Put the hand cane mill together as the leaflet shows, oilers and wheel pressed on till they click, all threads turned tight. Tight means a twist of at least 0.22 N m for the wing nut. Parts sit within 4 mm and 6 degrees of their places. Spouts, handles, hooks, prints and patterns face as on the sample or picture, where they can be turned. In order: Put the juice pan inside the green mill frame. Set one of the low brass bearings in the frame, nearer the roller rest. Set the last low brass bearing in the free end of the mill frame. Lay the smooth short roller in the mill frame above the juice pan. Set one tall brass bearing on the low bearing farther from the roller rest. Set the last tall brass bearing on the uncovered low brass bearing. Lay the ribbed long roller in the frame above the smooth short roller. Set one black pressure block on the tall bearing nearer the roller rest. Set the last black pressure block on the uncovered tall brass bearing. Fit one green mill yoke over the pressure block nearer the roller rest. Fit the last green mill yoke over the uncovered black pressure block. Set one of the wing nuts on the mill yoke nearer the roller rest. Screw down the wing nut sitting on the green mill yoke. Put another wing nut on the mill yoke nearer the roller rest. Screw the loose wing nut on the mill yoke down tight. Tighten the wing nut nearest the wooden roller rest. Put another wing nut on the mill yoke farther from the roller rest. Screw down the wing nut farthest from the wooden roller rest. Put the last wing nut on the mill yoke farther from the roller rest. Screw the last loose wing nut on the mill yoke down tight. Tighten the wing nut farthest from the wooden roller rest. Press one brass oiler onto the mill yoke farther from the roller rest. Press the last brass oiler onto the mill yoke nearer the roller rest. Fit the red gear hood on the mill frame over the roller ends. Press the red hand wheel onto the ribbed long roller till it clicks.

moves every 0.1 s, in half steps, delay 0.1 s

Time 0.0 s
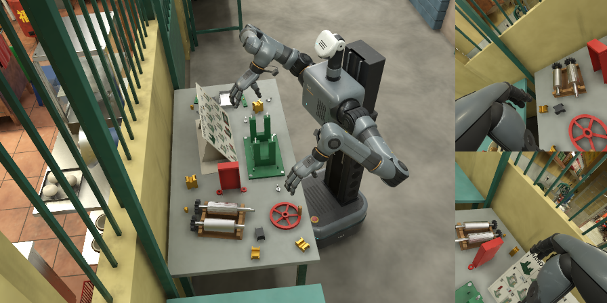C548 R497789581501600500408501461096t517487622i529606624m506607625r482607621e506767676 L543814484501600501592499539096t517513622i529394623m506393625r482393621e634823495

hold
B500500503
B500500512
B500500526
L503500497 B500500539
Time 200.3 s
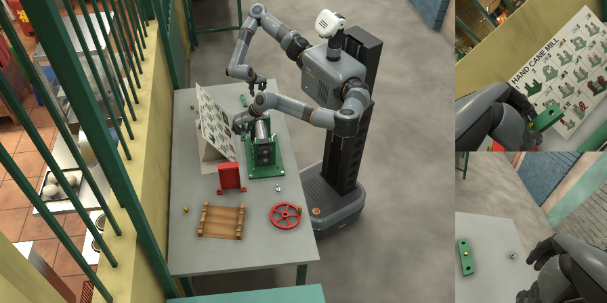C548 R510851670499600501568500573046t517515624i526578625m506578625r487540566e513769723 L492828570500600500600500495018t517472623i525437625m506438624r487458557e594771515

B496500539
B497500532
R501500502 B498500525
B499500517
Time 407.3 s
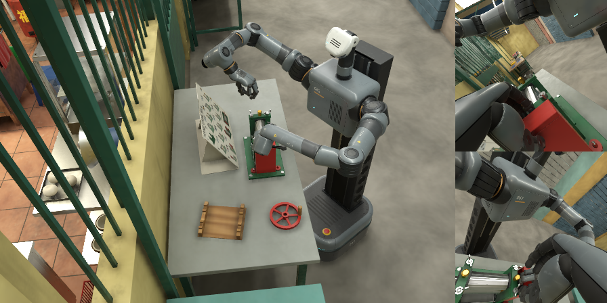C548 R497790593500600501591500457031t516523623i526570625m506570625r487540567e507765675 L513843563501597526500526403035t518480623i526428625m506429625r486457556e585790485

Lt499505500i501495500m500493500r500501505
Lt499502500i500497500m500493500r500503506
Lt499499500m500493500r500502506
Li500501500r500501505
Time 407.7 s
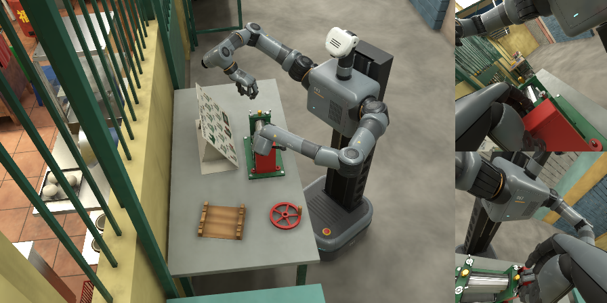C548 R497790593500600501591500458031t516523623i526570625m506570625r487540567e507765675 L512843562501597526501526403043t517484623i526423625m506425624r487460563e586790485

L501492504m500494500
L502484506t500499500r500500502
L502472506e503480500
L505464506r500500501
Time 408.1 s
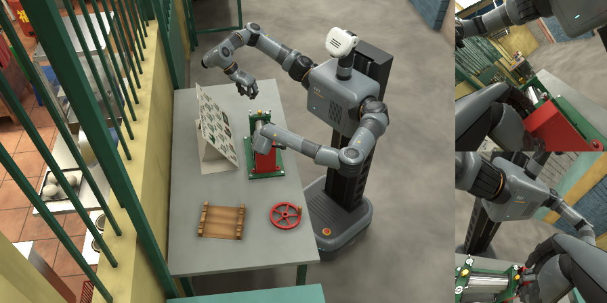C548 R497790593500600501591500458031t516523623i526570625m506570625r487540567e507765675 L512840563501597526501526403044t517483624i526424625m506420624r487460566e586788485

L515460509m500502500
L530460514m500504500
L550462516
R502500499t500497501i500503500m500503500 L570468515e549470478
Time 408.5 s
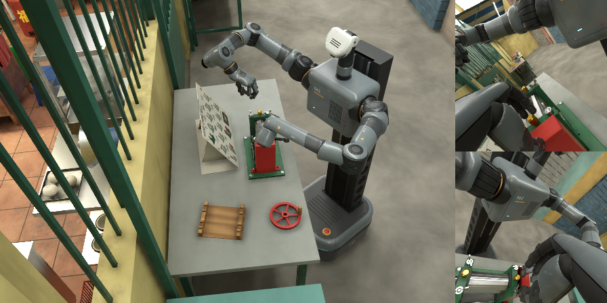C548 R497790593500600501590500457031t516523623i526570625m506570625r487540567e507765675 L519831566500597526500526403042t517483623i526424625m506423624r487460567e590784483

R505508491t500491501i501509500m500509500 L584472501
R508518478t500486501i501514500m500514500 L587472483
R513534459500502500500t500483500i502516500m500517500 L575466459497500500500
R517548442500506500500t500483500i502517500m500517500 L560458441492500499500e578470485
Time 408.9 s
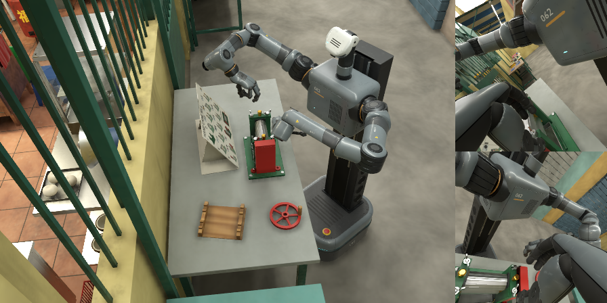C548 R499794588500600501590500457058t516510624i527584625m506584625r487540567e506765673 L536825563499597525501525403042t517483623i526424625m506423624r487460567e606778477

R521558431500510500500t500482499i502517499m500517499 L541446430483500498500e566460495
R523564424498514501500t501486499i501511500m500514500 L530436429477502498500e551458502
R525566423498518501500i501506500m500508500 L519434435476502499500e535460508
R526564422498520501500i500503500 L511438444476500499500
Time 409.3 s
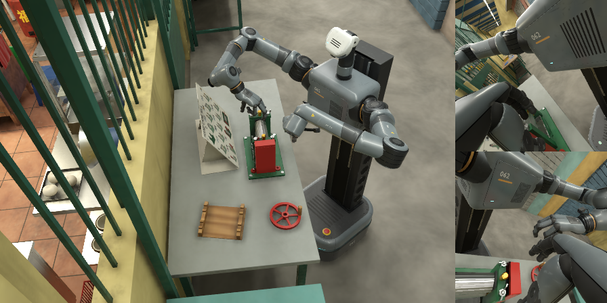C548 R504807572500600502585501448095t517491623i529602625m506603625r487540567e501766665 L544812547499599510500510401042t517483623i526424625m506423624r487460567e618770477

R528564420497520500500t500499500 L507452461480500498500
R527564419497520500500 L503468475486500499500
R528564418497522500500 L500484487
R528564418498522501500
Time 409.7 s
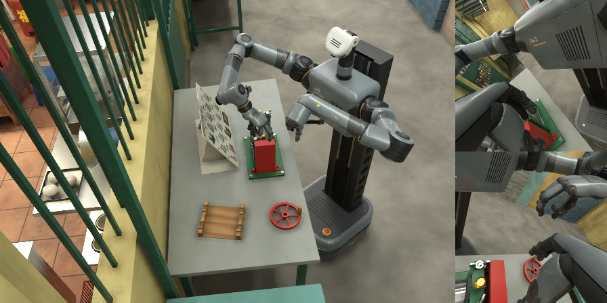C548 R509820557500600502578501437096t517490623i529602625m506603625r487540567e497768657 L544805541500600500500500400042t517483623i526424625m506423624r487460567e620766478

R529562419498522501500e484506436
R529562419497522500500e487506433
R529562419497520500500
R528564420498520501500
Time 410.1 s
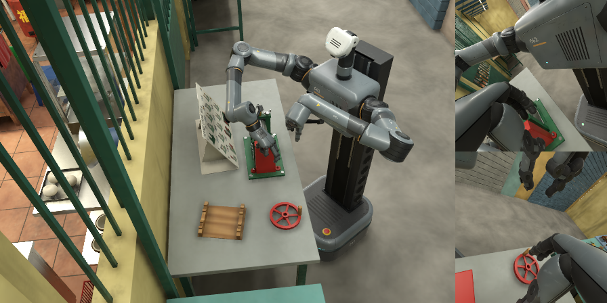C548 R515834540501600502567501426096t517490623i529602625m506603625r487540567e493770643 L544805541500600500500500400042t517483623i526424625m506423624r487460567e620766478

R528564420497522503500
R529564419496522501500
R529564419497522500500
R528566420498522501500
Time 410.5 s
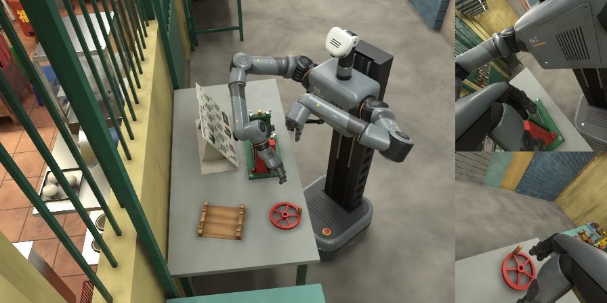C548 R522848522501600501554500416096t517490623i529602625m506603625r487540567e492773625 L544805541500600500500500400042t517483623i526424625m506423624r487460567e620766478

R528568420498522501500
R528568423498522501500
R527570426497520503500
R524572429496518501500
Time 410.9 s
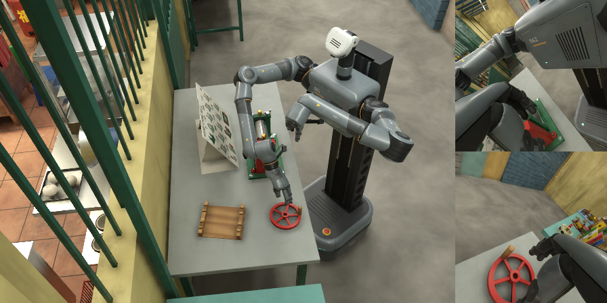C548 R528863506500600501540501408096t517490623i529602625m506603625r487540567e496777606 L544805541500600500500500400042t517483623i526424625m506423624r487460567e620766478

R520570439497516500500
R516564450498512501500
R511548466498508501500
R505532481
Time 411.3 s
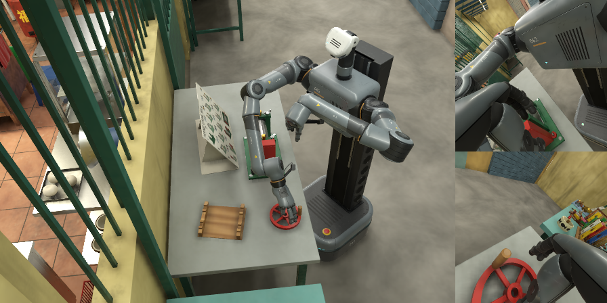C548 R532878493500600501531500405096t517490623i529602625m506603625r487540567e503786591 L544805541500600500500500400042t517483623i526424625m506423624r487460567e620766478

R501516492
hold
hold
hold
R499510498500502500500
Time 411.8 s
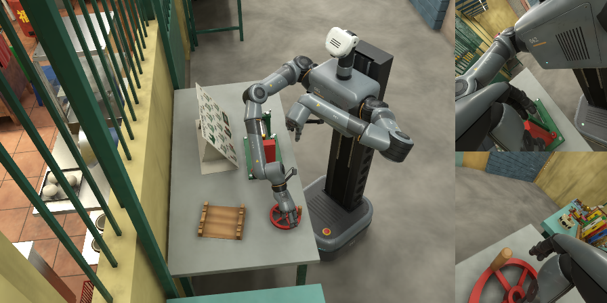C548 R533881492500600500530500405096t517490623i529602625m506603625r487540567e505789588 L544805541500600500500500400042t517483623i526424625m506423624r487460567e620766478

R497522497
R499532496
R499534496
R500530500
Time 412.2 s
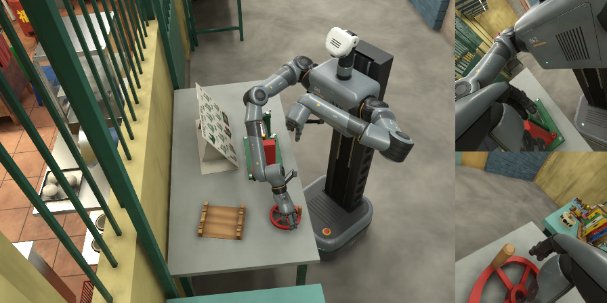C548 R532886491500600500529500404096t517490623i529602625m506603625r487540567e506794587 L544805541500600500500500400042t517483623i526424625m506423624r487460567e620766478

R500520500
hold
R500502500
Rt500503501i500498500m500498500
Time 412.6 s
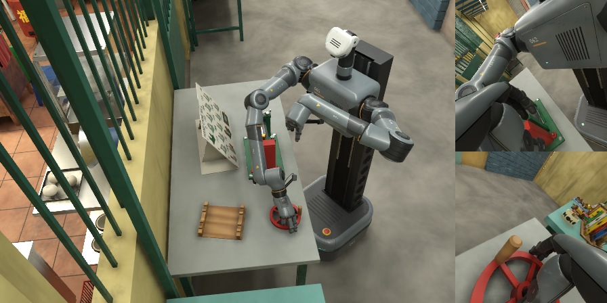C548 R532889491500600500529500404096t517490623i529602625m506603625r487540567e506796587 L544805541500600500500500400042t517483623i526424625m506423624r487460567e620766478

Rt500506501i500496500m500496500
Ri500497500
Rt500499500i500505499m500496500
Rm500496500
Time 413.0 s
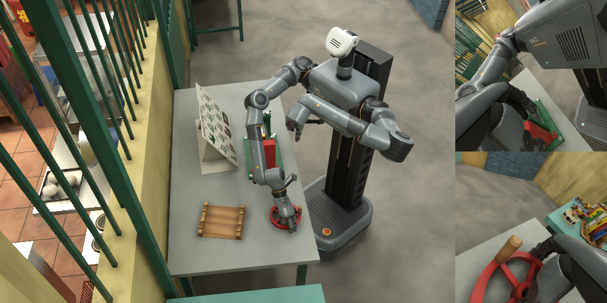C548 R532889491500600500529500404088t517494623i528597626m506599625r487540567e506796587 L544805541500600500500500400042t517483623i526424625m506423624r487460567e620766478

Rm500496500
Rm500496500
Rm500496500
Rm500496500
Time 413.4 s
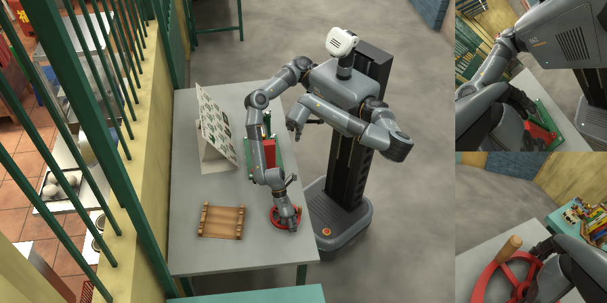C548 R532889491500600500529500404090t517491623i529601625m506595625r487540567e506796587 L544805541500600500500500400042t517483623i526424625m506423624r487460567e620766478

Rm500495500
Rt500508502i500499501m500498500
Rt500522503i500492502m500492499r500500498
Rt500534503i499486503m500486499r500500497
Rt501534502i499486503m500482498r500500497
R499498498t501531501i499486502m500479498r500500497
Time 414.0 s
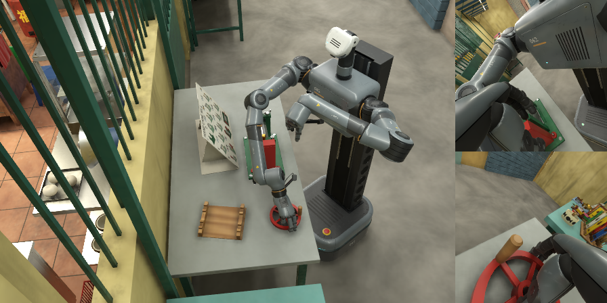C548 R532889491500600500529500404081t517498625i528597626m506594625r487540565e506796587 L544805541500600500500500400042t517483623i526424625m506423624r487460567e620766478

R499492498501500502500i499486502m500479497r500500497
R495484497r500500497
R486462493504500499500r500500497
R475440492509498498500
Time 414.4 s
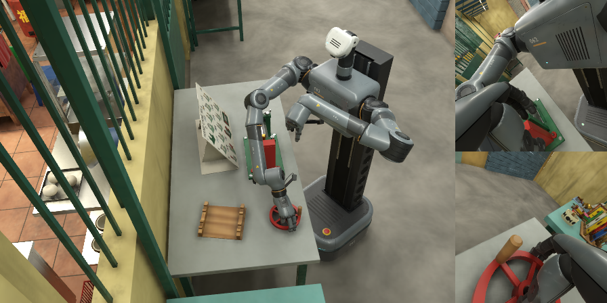C548 R532888491500600500529501404079t517499625i528596626m506594625r487540561e506795587 L544805541500600500500500400042t517483623i526424625m506423624r487460567e620766478

R461420493509498498500r500501497
R452410495507498499500
R445406506503498500500
R444408520497498500500t502530501r500501499
